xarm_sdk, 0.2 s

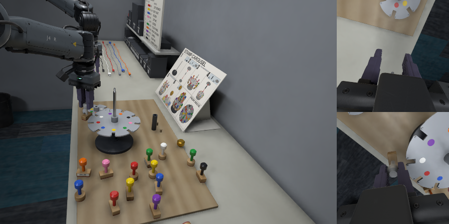R 147 -82 137, 0 0 -100, 88 -48 0, 21. L 143 203 169, 0 0 -100, -98 -20 0, 42. Base. Camera 246 -852 537, 23 85 -48, 97 -20 11
right.set_servo_cartesian([147.4, -82.3, 137.2, -180.0, 0.0, 61.1])
right.set_gripper_position(186)
left.set_servo_cartesian([143.3, 203.5, 169.4, -180.0, -0.2, -78.7])
left.set_gripper_position(384)
base.move(0.0, 0.0, 0.0)

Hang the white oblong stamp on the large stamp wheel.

right.set_servo_cartesian([149.4, -82.8, 137.2, -180.0, 0.0, 61.1])
right.set_gripper_position(0)
base.move(-0.1, 0.0, 0.0)
